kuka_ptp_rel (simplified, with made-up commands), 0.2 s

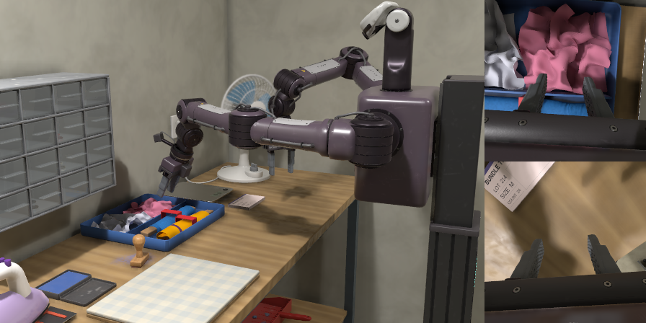R joints 126 44 -117 117 -78 22 21, 427 -185 947, 0 0 -100, -67 -74 0, 57. L joints 92 0 -89 38 -70 -14 -59, 727 27 905, 44 -2 -90, -5 -100 0, 46. Torso joints 647. Base. Camera -156 1450 1405, 39 -89 -24, -92 -40 -1

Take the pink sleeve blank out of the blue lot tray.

L: PTP_REL {A1 -0.48, A2 -0.14, A3 -0.22, A4 -0.26, A5 0.56, A6 -0.07, A7 -0.17}
L: GRIP(42.7)
